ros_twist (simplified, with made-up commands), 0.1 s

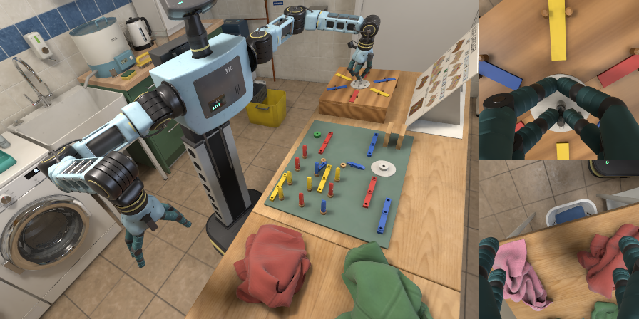R 361 -440 258, 0 0 -100, 0 100 0, 112, tips 19 -66 131, 19 66 131, -19 66 131, -19 -66 131. L 255 651 126, -15 4 -99, 30 95 0, 0, tips 19 5 131, 19 -9 131, -19 -8 131, -19 12 131. Base. Camera 796 -450 776, -62 40 -68, 67 71 -19

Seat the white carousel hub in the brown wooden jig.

right_twist: {linear: {x: 0.000, y: 0.000, z: 0.000}, angular: {x: 0.00, y: 0.00, z: 0.00}}
right_gripper: {position: 0.112}
right_thumb: {thumb_x: 0.000, thumb_y: 0.000, thumb_z: 0.000}
right_index: {index_x: 0.000, index_y: 0.000, index_z: 0.000}
right_middle: {middle_x: 0.000, middle_y: 0.000, middle_z: 0.000}
right_ring: {ring_x: 0.000, ring_y: 0.000, ring_z: 0.000}
left_twist: {linear: {x: 0.007, y: 0.002, z: -0.001}, angular: {x: 0.00, y: 0.00, z: 0.00}}
left_gripper: {position: 0.000}
left_thumb: {thumb_x: 0.000, thumb_y: 0.000, thumb_z: 0.000}
left_index: {index_x: 0.000, index_y: 0.000, index_z: 0.000}
left_middle: {middle_x: 0.000, middle_y: 0.000, middle_z: 0.000}
left_ring: {ring_x: 0.000, ring_y: 0.000, ring_z: 0.000}
cmd_vel: {linear: {x: 0.000, y: 0.000}, angular: {z: 0.00}}
